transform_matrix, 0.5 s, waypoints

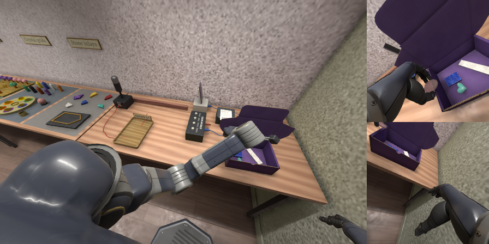R 324 -322 130, 0 0 -100, 100 0 0, 96, tips 15 -12 123, 21 106 124, 4 106 125, -13 107 122, -28 104 102. L 536 11 124, 1 1 -100, -94 -33 -2, 30, tips 15 -23 125, 24 -68 125, 7 -67 126, -10 -41 62, -22 -40 56. Base. Head 30 44. Camera 104 40 627, 62 36 -70, 50 -87 0
right matrix: 0.001 1.000 -0.002 0.324 1.000 -0.001 0.001 -0.322 0.001 -0.002 -1.000 0.130; gripper: 0.096; thumb: 0.015 -0.012 0.123; index: 0.021 0.106 0.124; middle: 0.004 0.106 0.125; ring: -0.013 0.107 0.122; little: -0.028 0.104 0.102
left matrix: 0.328 -0.945 0.014 0.536 -0.945 -0.328 0.007 0.011 -0.002 -0.015 -1.000 0.124; gripper: 0.030; thumb: 0.015 -0.023 0.125; index: 0.024 -0.068 0.125; middle: 0.007 -0.067 0.126; ring: -0.010 -0.041 0.062; little: -0.022 -0.040 0.056
base: 0.000 0.000 0.000
head: 0.524 0.772

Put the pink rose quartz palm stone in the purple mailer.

right matrix: 0.001 1.000 -0.001 0.324 1.000 -0.001 0.001 -0.323 0.001 -0.001 -1.000 0.130
left matrix: 0.382 -0.924 0.016 0.573 -0.924 -0.382 0.001 -0.085 0.005 -0.015 -1.000 0.117; gripper: 0.015; thumb: 0.014 -0.028 0.124; index: 0.024 -0.066 0.125; middle: 0.006 -0.063 0.125
